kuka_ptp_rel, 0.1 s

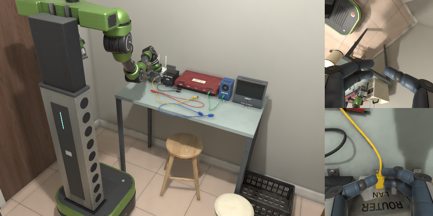R joints -14 33 68 -34 -99 -91, 658 -124 31, 3 12 -99, -17 98 12, 6, tips 0 -10 126, 12 12 129, -12 14 130. L joints 26 4 141 6 -101 -158, 439 341 202, 20 -24 -95, 78 62 0, 18, tips 0 18 129, 12 -17 130, -12 -17 130. Torso joints 636. Base. Camera -1053 -1041 1003, 76 37 -53, 46 -89 2

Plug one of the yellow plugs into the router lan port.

R: PTP_REL {A1 -0.07, A2 -0.52, A3 0.88, A4 -0.04, A5 -0.30, A6 -0.13}
R: GRIP(0.0)
L: PTP_REL {A1 0.05, A2 -0.05, A3 0.11, A4 0.05, A5 -0.03, A6 -0.02}
SET_base({forward 0.4, left 0.0, turn_left 0.02})
